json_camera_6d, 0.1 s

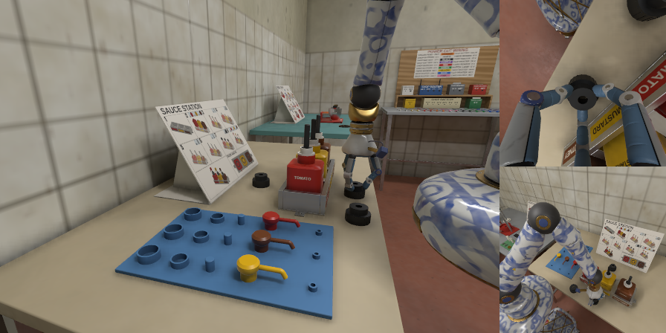R 306 51 781, 2 96 29, -96 -6 26, 34, tips 0 -25 146, 21 13 146, -23 13 146. Base. Camera 314, -2 -96 -29
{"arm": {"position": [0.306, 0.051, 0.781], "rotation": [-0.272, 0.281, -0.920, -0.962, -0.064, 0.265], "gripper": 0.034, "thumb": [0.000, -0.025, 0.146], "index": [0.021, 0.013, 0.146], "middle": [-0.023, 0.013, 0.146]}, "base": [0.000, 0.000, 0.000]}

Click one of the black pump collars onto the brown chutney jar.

{"arm": {"position": [0.306, 0.043, 0.779], "rotation": [-0.272, 0.282, -0.920, -0.962, -0.064, 0.264], "gripper": 0.019, "thumb": [0.000, 0.002, 0.132], "index": [-0.012, -0.007, 0.123], "middle": [0.009, -0.006, 0.125]}, "base": [0.000, 0.000, 0.000]}
